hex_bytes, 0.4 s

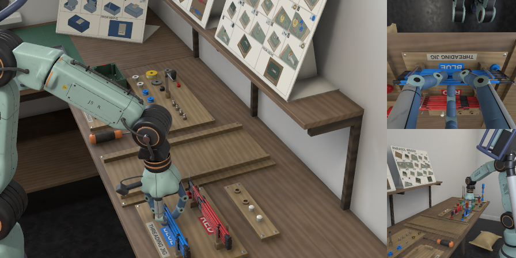R -97 882 1029, 5 100 3, 14 -3 99, 17, tips 0 -17 145, 12 4 145, -18 9 147. Base. Camera 952, -2 53 85, 100 4 0

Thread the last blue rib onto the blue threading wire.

8047FF85A800800800FB6800800800800800800800800800800800800
